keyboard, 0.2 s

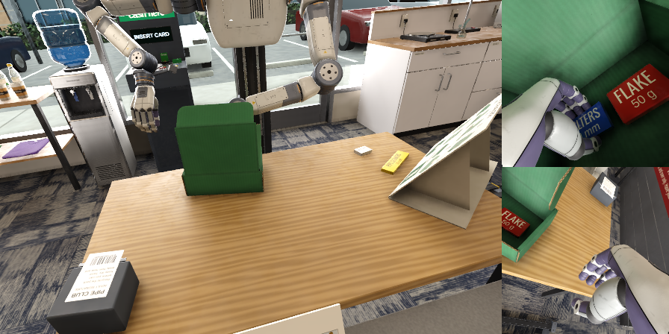R -368 353 891, 0 100 9, -1 9 -100, 29, tips 15 25 124, 21 69 125, 4 69 126, -12 69 121, -27 71 109. L -83 508 776, 0 100 0, 1 0 100, 41, tips 15 -17 125, 21 -74 126, 4 -74 125, -12 -73 122, -28 -70 109. Base. Camera 528, -4 53 85, 100 7 0

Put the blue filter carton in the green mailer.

L> z5 thumb 0 6 0 index 0 -5 0 middle 0 -4 0 ring 0 -5 0 little 0 -5 0
